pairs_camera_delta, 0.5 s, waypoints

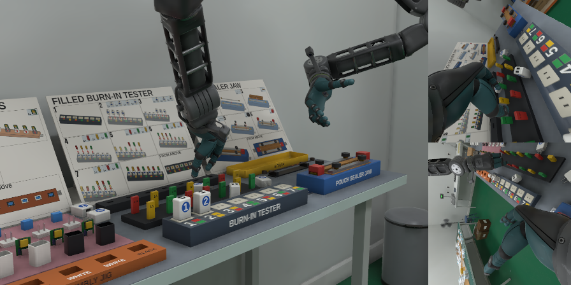R 304 -110 1326, 42 14 -90, -66 73 -19, 96, tips 15 -12 123, 21 106 124, 4 106 125, -13 107 122. L -27 62 1245, -31 86 41, -52 21 -83, 27, tips 15 -18 124, 15 -76 125, 6 -43 74, -10 -40 66. Base. Camera 391, 0 -98 -18

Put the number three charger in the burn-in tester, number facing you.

R: position x=+0 y=+0 z=+0 thumb thumb_x=+0 thumb_y=+0 thumb_z=+0 index index_x=+0 index_y=+0 index_z=+0 middle middle_x=+0 middle_y=+0 middle_z=+0 ring ring_x=+0 ring_y=+0 ring_z=+0 | L: position x=-3 y=-8 z=+104 rotation rx=-18.3 ry=+3.9 rz=-29.7 grip=+1 thumb thumb_x=+0 thumb_y=+0 thumb_z=+0 index index_x=+0 index_y=-1 index_z=+0 middle middle_x=-1 middle_y=+0 middle_z=+1 ring ring_x=+0 ring_y=+0 ring_z=+0 | base forward=+0 left=+0 turn_left=+0.0
